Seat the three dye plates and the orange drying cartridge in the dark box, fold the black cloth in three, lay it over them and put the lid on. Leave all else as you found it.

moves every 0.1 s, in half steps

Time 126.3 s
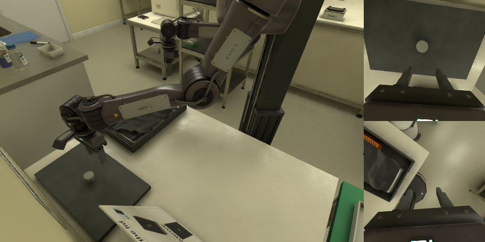C542 R482636494500600500498500600061e571580480 L422649362500600500415500553059e510577366

L478510445499446502500
L478508449499452502500
L484506462498464499500
L489502477498476499500
L495500490
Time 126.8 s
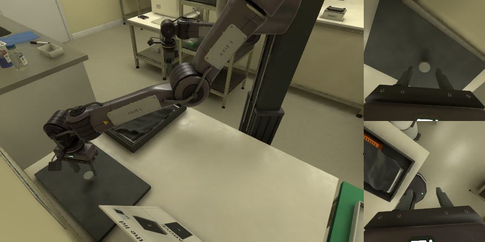C542 R482636494500600500499500600061e571580480 L417651350501600500401501516059e503572363

L501498498499498502500
hold
L504498501
L504500501500500500496
L502510501
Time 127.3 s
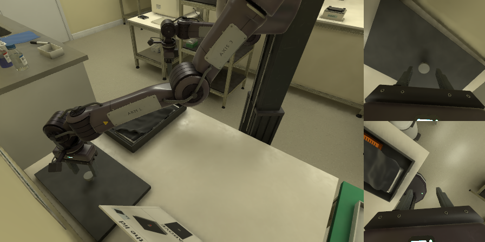C542 R483636494500600500499500600061e571580480 L417652350500600500401500515059e503572363

L501520503500500500491
L503528503
L503532503
L503530503
L503522503
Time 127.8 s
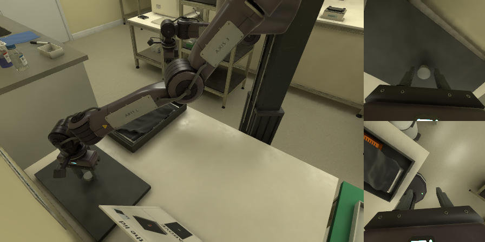C542 R482636494500600500499500600061e571580480 L417660350500600500401500515050e499569363

L504512501
hold
hold
L504496501500500500460
L504498501500500500460
L504498501500500500460
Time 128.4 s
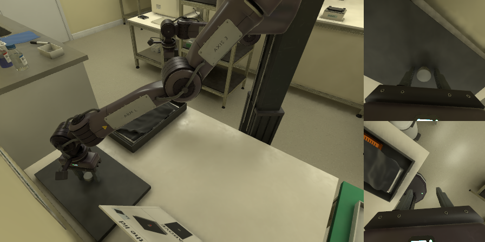C542 R483636494500600500499500600061e571580480 L417662350500600500401500515050e498568363

hold
hold
L504496501500500500460
hold
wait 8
L504494501
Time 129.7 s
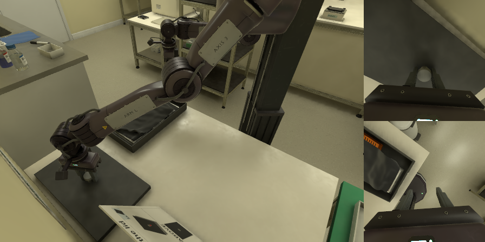C542 R482636494500600500499500600061e572580480 L417662350500600500401500515033e498568363

hold
hold
hold
L502486501e499498496
L502474501e508504495
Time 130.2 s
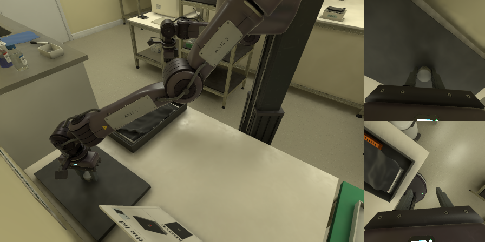C542 R482636494500600500499500600061e572580480 L417660350500600500401500515033e498569363

L504456501e516512497
L505444504
L507440511
L511446523500504500500
L522462544500506500500
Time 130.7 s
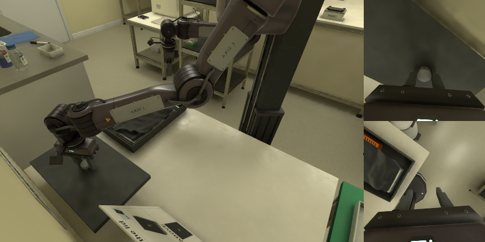C542 R483636493500600500499500600061e572580480 L418647354500600500401500516033e505574364

L532478565500510500500
L539492580500518500500
L539496585500526500500
L541498581500536500500
L538496578500542500500
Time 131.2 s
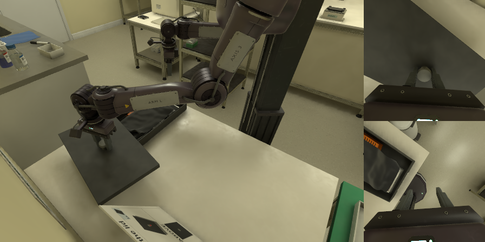C542 R483636494500600500499500600061e571580480 L429645375500600500409500540033e517581372

L536498575500544500500
L535498574500546500500
L535498573500548500500
L535496574503548499500
L535496574503546499500
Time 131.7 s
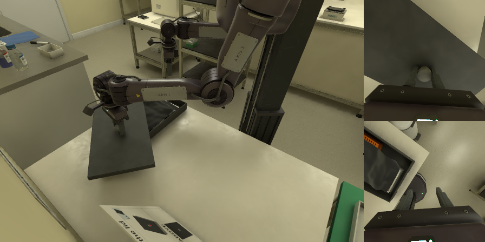C542 R483636494500600500499500600061e571580480 L438645396500600500436500577033e523583376

L537496573500546500500
L537496573500546500500
L535498574500546500500
L535498574500546500500e493498512
L535496573500546500500e491496514
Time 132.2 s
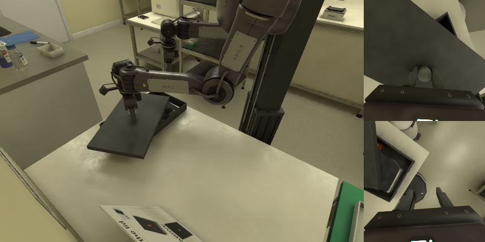C542 R483636494500600500499500600061e571580480 L447646417500600499477501597033e525583379

L535496573502546501500
L533498572503546499500
L530498562501540498500
L524498551500532500500
L518502532500520500500
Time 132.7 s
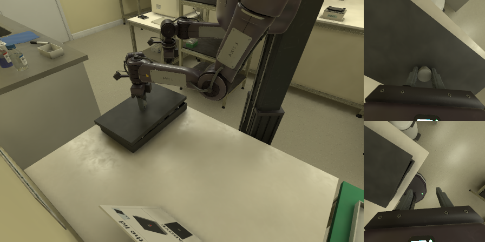C542 R482636494500600500499500600061e571580480 L455646434500600500514500599033e524582383

L510502514502510501500
hold
L503496499
L503496499
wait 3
L501498498
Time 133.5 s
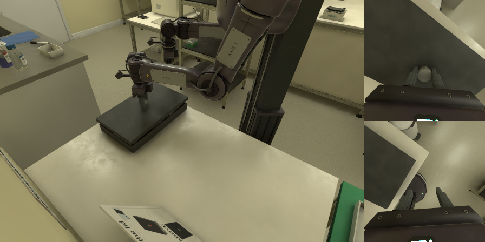C542 R482636494500600500499500600061e571580480 L456647435500600500517500599033e523582383

L499500496
hold
hold
hold
L503498497
L505502498
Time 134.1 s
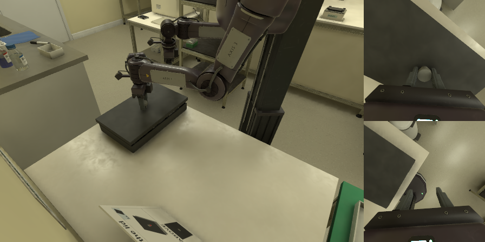C542 R482636494500600500499500600061e571580480 L455647435500600500517500599033e523582383

R503498499 L505504498
L504504495
L503504497
L503506499
L501508498
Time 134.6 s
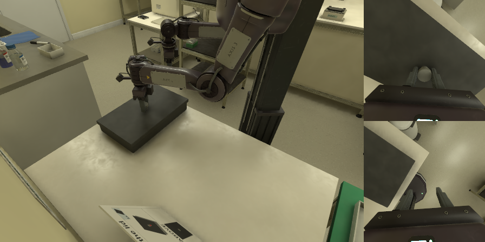C542 R483636494500600500499500600061e571580480 L456650434500600500517500599033e523582382

L501510498
L503512499
L503512499
L503508499
L503506499
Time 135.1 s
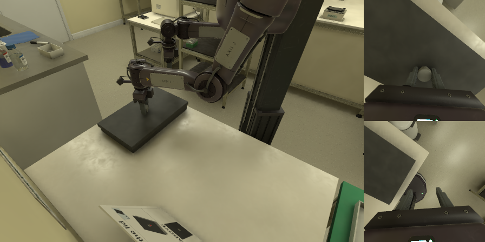C542 R482636494500600500499500600061e571580480 L456653434500600500517500599033e521582380

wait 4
L502498501
L502500501
hold
L503502499
hold
hold
L503504499502500501525
hold
